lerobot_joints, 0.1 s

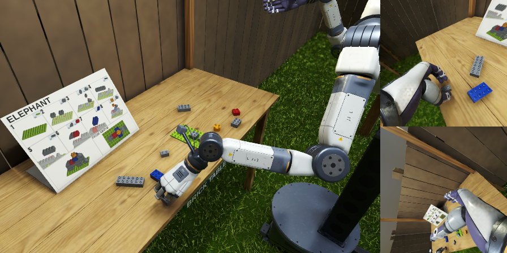R joints 32 33 -10 133 -120 66 -63, 498 -83 482, 16 98 7, 90 -12 -41, 96, tips 15 -12 123, 21 106 124, 4 106 125, -13 107 122, -28 104 102. L joints -15 36 40 87 17 -60 65, 365 722 61, 37 -2 -93, -5 -100 0, 31, tips 15 -24 124, 23 -70 125, 6 -70 125, -10 -40 66, -21 -39 59. Torso joints 754. Base. Camera -49 1059 735, 53 -58 -62, -73 -68 0
{"right_j1.pos": 32.4, "right_j2.pos": 32.9, "right_j3.pos": -9.9, "right_j4.pos": 133.3, "right_j5.pos": -120.2, "right_j6.pos": 65.9, "right_j7.pos": -62.5, "right_grip.pos": 100, "right_thumb_x.pos": 14.9, "right_thumb_y.pos": -12.0, "right_thumb_z.pos": 123.1, "right_index_x.pos": 21.1, "right_index_y.pos": 105.6, "right_index_z.pos": 124.2, "right_middle_x.pos": 3.9, "right_middle_y.pos": 106.3, "right_middle_z.pos": 125.3, "right_ring_x.pos": -12.5, "right_ring_y.pos": 106.7, "right_ring_z.pos": 121.6, "right_little_x.pos": -28.2, "right_little_y.pos": 104.4, "right_little_z.pos": 102.2, "left_j1.pos": -15.0, "left_j2.pos": 35.7, "left_j3.pos": 40.3, "left_j4.pos": 87.3, "left_j5.pos": 16.6, "left_j6.pos": -60.4, "left_j7.pos": 64.6, "left_grip.pos": 32, "left_thumb_x.pos": 15.2, "left_thumb_y.pos": -24.0, "left_thumb_z.pos": 124.0, "left_index_x.pos": 23.3, "left_index_y.pos": -69.8, "left_index_z.pos": 125.1, "left_middle_x.pos": 6.3, "left_middle_y.pos": -70.0, "left_middle_z.pos": 125.1, "left_ring_x.pos": -9.8, "left_ring_y.pos": -40.2, "left_ring_z.pos": 66.2, "left_little_x.pos": -21.3, "left_little_y.pos": -38.8, "left_little_z.pos": 59.2, "t1.pos": 754.1, "forward.pos": 0.0, "left.pos": 0.0, "turn_left.pos": 0.0}

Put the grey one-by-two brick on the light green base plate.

{"right_j1.pos": 32.4, "right_j2.pos": 32.9, "right_j3.pos": -9.9, "right_j4.pos": 133.3, "right_j5.pos": -120.2, "right_j6.pos": 65.8, "right_j7.pos": -62.6, "right_grip.pos": 100, "right_thumb_x.pos": 14.9, "right_thumb_y.pos": -12.0, "right_thumb_z.pos": 123.1, "right_index_x.pos": 21.1, "right_index_y.pos": 105.6, "right_index_z.pos": 124.3, "right_middle_x.pos": 3.9, "right_middle_y.pos": 106.3, "right_middle_z.pos": 125.3, "right_ring_x.pos": -12.6, "right_ring_y.pos": 106.7, "right_ring_z.pos": 121.6, "right_little_x.pos": -28.2, "right_little_y.pos": 104.3, "right_little_z.pos": 102.2, "left_j1.pos": -14.7, "left_j2.pos": 35.5, "left_j3.pos": 40.2, "left_j4.pos": 84.3, "left_j5.pos": 16.6, "left_j6.pos": -57.2, "left_j7.pos": 63.7, "left_grip.pos": 32, "left_thumb_x.pos": 15.4, "left_thumb_y.pos": -23.9, "left_thumb_z.pos": 124.0, "left_index_x.pos": 23.3, "left_index_y.pos": -69.9, "left_index_z.pos": 125.1, "left_middle_x.pos": 6.3, "left_middle_y.pos": -70.0, "left_middle_z.pos": 125.1, "left_ring_x.pos": -9.8, "left_ring_y.pos": -40.2, "left_ring_z.pos": 66.3, "left_little_x.pos": -21.0, "left_little_y.pos": -39.1, "left_little_z.pos": 59.5, "t1.pos": 754.1, "forward.pos": 0.0, "left.pos": 0.0, "turn_left.pos": 0.0}
